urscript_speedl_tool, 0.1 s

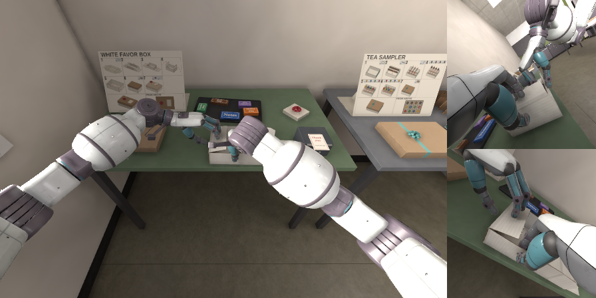R 44 554 478, -1 100 1, 1 -1 100, 0, tips 21 50 152, 29 65 154, 6 66 153. L -58 526 553, 55 83 4, -83 55 -5, 43, tips 22 -27 153, 30 -90 154, 6 -92 154. Base. Head 0 47. Camera 1384, 0 73 68, 100 0 0

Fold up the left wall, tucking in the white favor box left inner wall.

speedl(in_tool([0.000, 0.000, 0.000, 0.00, 0.00, 0.00]), a=5) # right
rq_move(255) # right
set_thumb([0.000, 0.000, 0.000]) # right
set_index([0.000, 0.000, 0.000]) # right
set_middle([0.000, 0.000, 0.000]) # right
speedl(in_tool([-0.005, 0.006, 0.054, -0.54, -0.01, -0.01]), a=5) # left
rq_move(177) # left
set_thumb([-0.015, 0.178, 0.036]) # left
set_index([0.000, -0.109, 0.017]) # left
set_middle([0.000, -0.047, 0.007]) # left
set_base([0.000, 0.000, 0.00])
set_head([0.00, 0.00])
